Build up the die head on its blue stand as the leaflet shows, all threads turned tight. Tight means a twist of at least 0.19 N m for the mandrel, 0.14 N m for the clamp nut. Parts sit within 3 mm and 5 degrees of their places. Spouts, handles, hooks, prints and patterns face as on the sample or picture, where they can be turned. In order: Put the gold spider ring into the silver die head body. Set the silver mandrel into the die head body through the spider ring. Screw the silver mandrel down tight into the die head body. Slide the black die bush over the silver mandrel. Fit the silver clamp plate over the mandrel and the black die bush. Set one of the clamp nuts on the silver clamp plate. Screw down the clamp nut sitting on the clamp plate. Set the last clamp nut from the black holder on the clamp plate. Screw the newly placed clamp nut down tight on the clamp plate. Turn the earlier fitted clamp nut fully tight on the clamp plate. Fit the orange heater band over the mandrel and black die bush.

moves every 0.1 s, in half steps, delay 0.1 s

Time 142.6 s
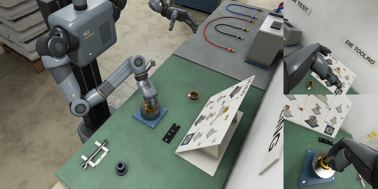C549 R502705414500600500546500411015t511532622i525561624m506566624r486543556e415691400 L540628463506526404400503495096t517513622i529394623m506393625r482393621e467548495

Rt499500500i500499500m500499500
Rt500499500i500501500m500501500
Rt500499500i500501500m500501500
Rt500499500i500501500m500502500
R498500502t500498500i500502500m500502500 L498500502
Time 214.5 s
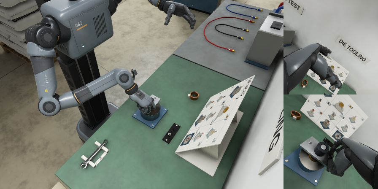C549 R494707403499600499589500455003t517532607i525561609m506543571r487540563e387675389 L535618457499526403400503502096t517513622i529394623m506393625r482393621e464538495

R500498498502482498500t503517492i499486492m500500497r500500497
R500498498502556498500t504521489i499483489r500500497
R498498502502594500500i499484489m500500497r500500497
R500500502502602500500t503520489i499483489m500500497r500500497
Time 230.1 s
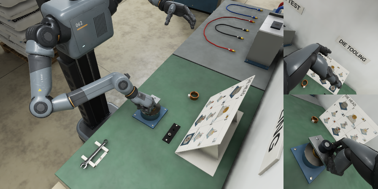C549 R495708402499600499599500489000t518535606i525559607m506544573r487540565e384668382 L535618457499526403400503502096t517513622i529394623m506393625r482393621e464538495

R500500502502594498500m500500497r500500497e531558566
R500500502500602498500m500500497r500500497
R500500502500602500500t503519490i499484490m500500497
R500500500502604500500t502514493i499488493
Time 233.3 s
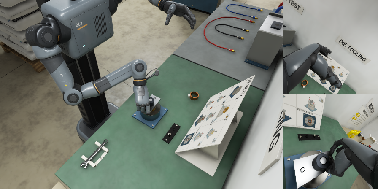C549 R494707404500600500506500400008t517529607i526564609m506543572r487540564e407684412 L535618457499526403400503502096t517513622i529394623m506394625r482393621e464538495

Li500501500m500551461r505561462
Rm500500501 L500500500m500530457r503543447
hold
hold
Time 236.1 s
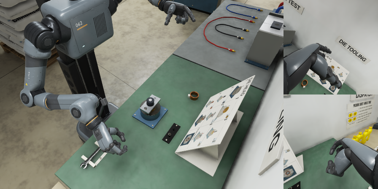C549 R474685343570571507510500400009t517528608i526564609m506544575r487540566e362679406 L535618457499526403400503502071t517513622i529395624m506456575r487460567e464538495

hold
hold
L504500502500500498500
L506500503500500496500
L510500503501500494500
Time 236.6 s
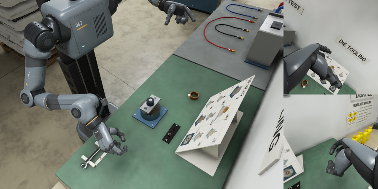C549 R474685343570571507509500400009t517528608i526564609m506544575r487540566e362679406 L535618457499526404400504502071t517513622i529395624m506456575r487460567e465538495

L513502505501500492500
L517502508503498488500
L521504510503498486500
L523504512504498484500
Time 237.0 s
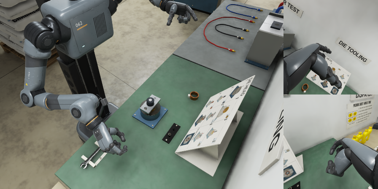C549 R474685343570571507509500400009t517528608i526564609m506544575r487540566e362679406 L538619458501528404401510501071t517513622i529395624m506456575r487460567e468539493

L527504515504496482500
L530506517504496478500
L534508522507496477500
L537510526509494473500
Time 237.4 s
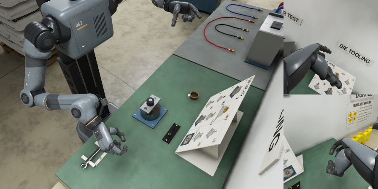C549 R474685343570571507509500400009t517528608i526564609m506544575r487540566e362679406 L544620461507530405403523500071t517513622i529395624m506456575r487460567e475542491

L539512530511494469500
L541514535514494467500
L542514541516492465500
L543516545518490462500
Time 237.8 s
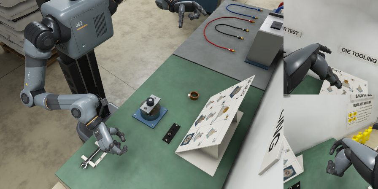C549 R474685343570571507509500400009t517528608i526564609m506544575r487540566e362679406 L553622468519535408411545499071t517513622i529395624m506456575r487460567e486547488

L543518551523490458500
L542522557527490457500
L539522565531490457500e558552484
L535520568534494465500e551558477
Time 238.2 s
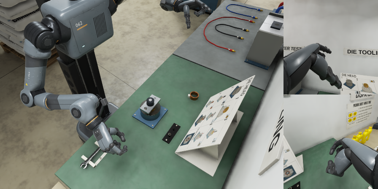C549 R474685343570571507509500400009t517528608i526564609m506544575r487540566e362679406 L564627481539542418431572504071t517513622i529395624m506456575r487460567e502558485

L529514569536504480500e540562464
L520504558536512502500e525566450
L511492543534514520500e508564441
L507482527535512530500e496562439
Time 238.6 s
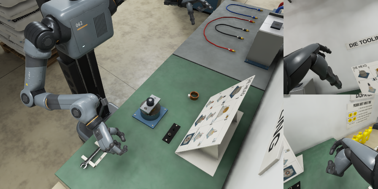C549 R474685343570571507509500400009t517528608i526564609m506544575r487540566e362679406 L569630494542556429440576524071t517513622i529395624m506456575r487460567e507568479

L505478513536510536500e490566439
L502474500538506538500e486572440
L501472490538498540500e484582442
L504476482536488542500e483588448
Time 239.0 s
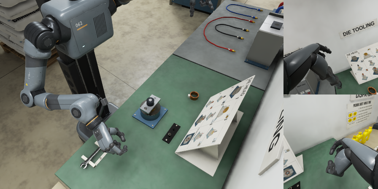C549 R474685343570571507509500400009t517528608i526564609m506544575r487540566e362679406 L570626498519581444427550547071t517513622i529395624m506456575r487460567e506583466

L508486483528476541500e490590463
L511494487516464538500e497594475
L517504490507454531500e500594486
Re498498500 L519512488503450526500e499596494
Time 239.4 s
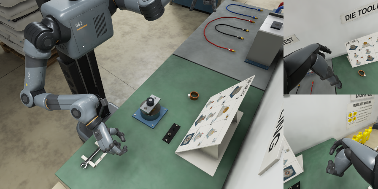C549 R473685342570571507509500400009t517528608i526564609m506544575r487540566e362679406 L570623496498593464410514541071t517513622i529395624m506456575r487460567e504602457

L520516482499450524500e498600500
L519522472498450522500e493596505
L516528462498452518500e485596508
L515536455496452516500e479596512
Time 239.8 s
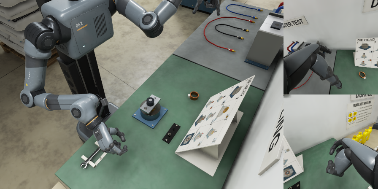C549 R474685343570571507509500400009t517528608i526564609m506544575r487540566e362679406 L575627491493593463400493501071t517513622i529395624m506456575r487460567e502628458

L510546449494452515500e474594517
L506552442495454513500e468590519
L503552436493456511500e464582520
L500540428493456505500e465570522
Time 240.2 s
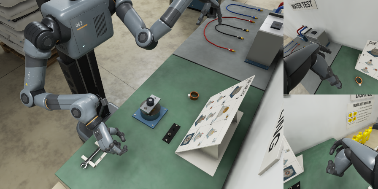C549 R474685343570571507509500400009t517528608i526564609m506544575r487540566e362679406 L577636481495591460406483471071t517513622i529395624m506456575r487460567e498643460

L501508418494454497500e472552519
L501466414498456484500e484532514
L504440428514468467500e500526520
L508454479549498459500e513544546
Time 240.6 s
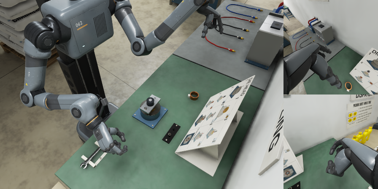C549 R474685343570571507509500400009t517528608i526564609m506544575r487540566e362679406 L578636462515590460421486440071t517513622i529395624m506456575r487460567e492656466

L514492534584528467500e518564572
L517520566605542481500
L512530574611542494500
R502498502 L503528567613540500500
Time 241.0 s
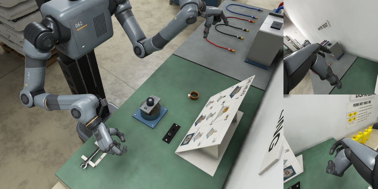C549 R474685343570571507509500400009t517528608i526564609m506544575r487540566e362679406 L581635471533593514413536466071t517513622i529395624m506456575r487460567e495670483

L492526551614538506500
R498500498 L488528541616536510500
L487532531615536512500
L492540521605542511500
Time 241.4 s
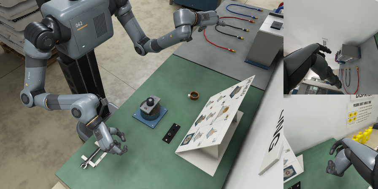C549 R474685342570571507509500400009t517528608i526564609m506544575r487540566e362679406 L580639483543556571410536526071t517513622i529395624m506456575r487460567e493680506

L505550509560550504500e473522624
L517546492488552499500e482506615
L517526474434548499500e496494592
L509500455415544503500e506486571
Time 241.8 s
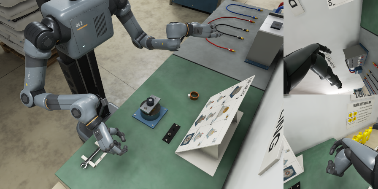C549 R474685343570571507510500400009t517528608i526564609m506544575r487540566e362679406 L583648483568538563427526563071t517513622i529395624m506456575r487460567e489682529

L497478431419548507500e515478564
L482456408431558507500e527466563
L463446391447566504500e537456564
L447450390457566507500e544448561
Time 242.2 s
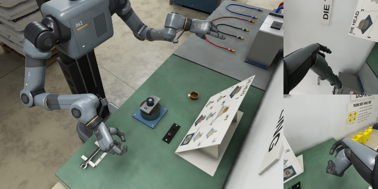C549 R474685342570571507509500400009t517528608i526564609m506544575r487540566e362679406 L582644468579560514447555564071t517513622i529395624m506456575r487460567e493678540

L440478407455556521500e536448556
L452514441455534541500e519460546
L473538475460510552500e505476533
L488548497464496554500e496488522
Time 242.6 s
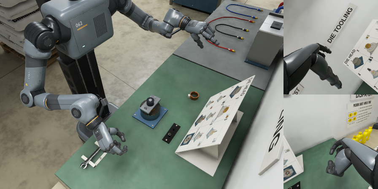C549 R474685342570571507509500400009t517528608i526564609m506544575r487540566e362679406 L569642446561569462458569559071t517513622i529395624m506456575r487460567e500667553

L495552508468488555500e490496517
L499552512470482553500e489498513
L500548514475480548500e489498511
L500546514477480544500e491500511
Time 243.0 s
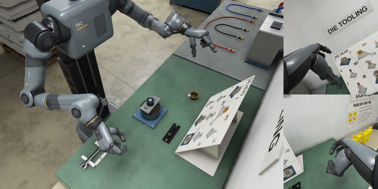C549 R474685343570571507509500400009t517528608i526564609m506544575r487540566e362679406 L567653447536579449428558538071t517513622i529395624m506456575r487460567e497667556

L500544516479478542500e491500511
L500542516480478538500e491500511
L500538514482480534500e491498509
L499534514482480532500e493500509
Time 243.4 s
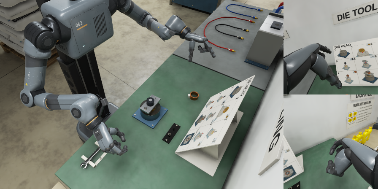C549 R474685343570571507509500400009t517528608i526564609m506544575r487540566e362679406 L566663450520578441409537518071t517513622i529395624m506456575r487460567e495667558

L499532514485480529500e493500507
L500530514487482527500e493500507
L501524512488484523500e493498505
L501522512490484521500e495498508
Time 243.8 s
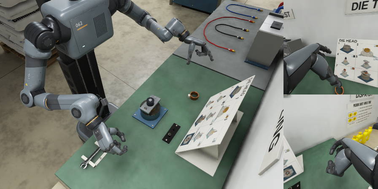C549 R474685342570571507509500400009t517528608i526564609m506544575r487540566e362679406 L566669452512575435402518502071t517513622i529395624m506456575r487460567e493667560

L499520512490486517500e495500506
L499518510492488515500e495500506
L499514508495490512500e496500502
L499510506495492510500e498498502
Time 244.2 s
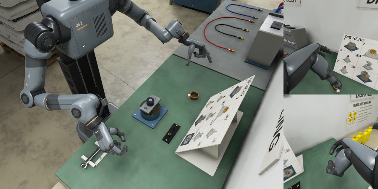C549 R474685343570571507509500400009t517528608i526564609m506544575r487540566e362679406 L566673454510572431400506492071t517513622i529395624m506456575r487460567e492667561

L500508504495494508500e498500502
hold
L500502502
hold
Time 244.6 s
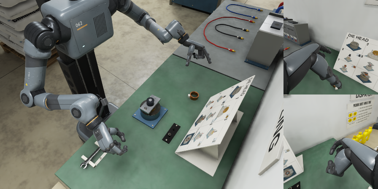C549 R474685343570571507509500400009t517528608i526564609m506544575r487540566e362679406 L566675455509571430401500488071t517513622i529395624m506456575r487460567e492667561

L500500500
hold
hold
L495506489504502500500t500495502i499510502
L489512475506508499500t500489502i499516500
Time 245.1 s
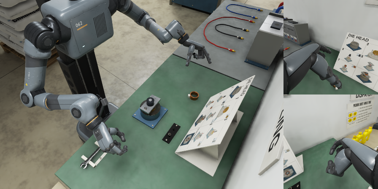C549 R474685343570571507509500400009t517528608i526564609m506544575r487540566e362679406 L565675454508571430401500488069t517512622i529398624m506456575r487460567e492667561

L478522457513514495500t500489501i499515497
L472530443517518494500t500490500i499511491
L465538428519524492500t500491495i499511485e536500462
L460542419521526492500t500488488i499511488e541500452
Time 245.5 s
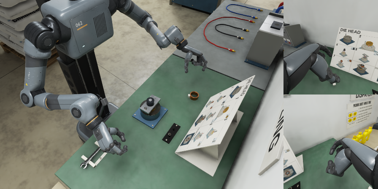C549 R474685343570571507509500400009t517528608i526564609m506544575r487540566e362679406 L561681445504577437400504499046t517499623i527416618m506456575r487460567e496667557

L457544415525528493500t500488485i499511494e540502442
L457544415525528493500t500490489i499510499e537504436
L457546413523528492500t500490495i499510500e534506429
L457546415523528492500t500490498i500505500e530506427
